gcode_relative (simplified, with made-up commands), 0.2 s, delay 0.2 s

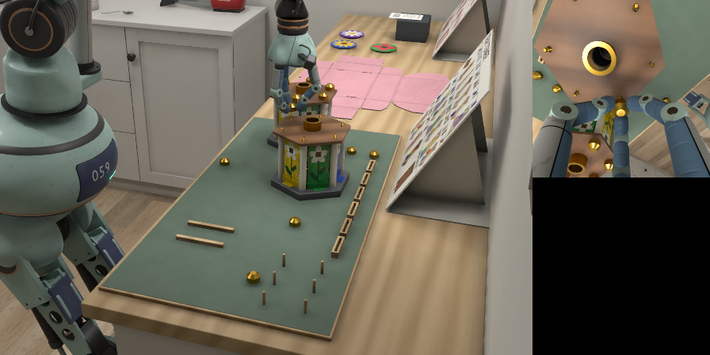R 432 153 163, 0 0 -100, -99 -13 0, 16, tips 0 -17 146, 14 8 146, -14 8 146. Base. Camera 767 -1017 634, -28 84 -46, 95 32 0

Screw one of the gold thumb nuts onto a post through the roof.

G91 G1 X0.1 Y-0.1 Z-8.9 A0.0 B0.0 C0.0 S1.4
M100 (index) 0.9 -0.7 1.1
M100 (middle) -0.1 -1.0 0.1
